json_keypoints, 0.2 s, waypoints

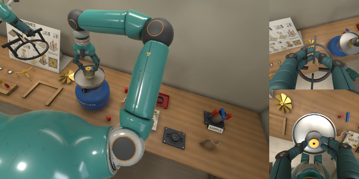R 439 0 1014, 0 1 -100, 13 -99 -1, 34, tips 0 -26 146, 12 25 147, -12 25 147. L 492 257 1129, 41 -22 -89, -49 -87 -1, 0, tips 0 8 145, 12 -7 146, -12 -7 146. Camera -40 -218 1502, 62 -4 -79, 9 -99 11
{"right": {"points": [438.7, -0.2, 1133.9, 435.1, 27.4, 1014.1, 442.4, -26.5, 1013.8], "thumb": [0.0, -26.4, 145.5], "index": [11.5, 24.8, 146.7], "middle": [-11.5, 25.4, 147.0]}, "left": {"points": [443.5, 284.4, 1235.0, 487.4, 248.7, 1128.7, 497.3, 266.1, 1128.8], "thumb": [0.0, 8.3, 144.7], "index": [11.5, -6.8, 145.9], "middle": [-11.5, -6.7, 145.9]}}

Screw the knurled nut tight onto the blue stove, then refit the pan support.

{"right": {"points": [438.0, -0.6, 1134.1, 416.5, 16.9, 1014.1, 460.4, -16.8, 1014.1], "thumb": [0.0, -26.1, 145.5], "index": [11.5, 25.3, 146.6], "middle": [-11.5, 26.0, 146.9]}, "left": {"points": [444.2, 283.8, 1236.4, 487.8, 248.4, 1129.9, 497.6, 265.8, 1130.0], "thumb": [0.0, -24.6, 121.7], "index": [11.5, 21.2, 128.9], "middle": [-11.5, 24.4, 124.9]}}
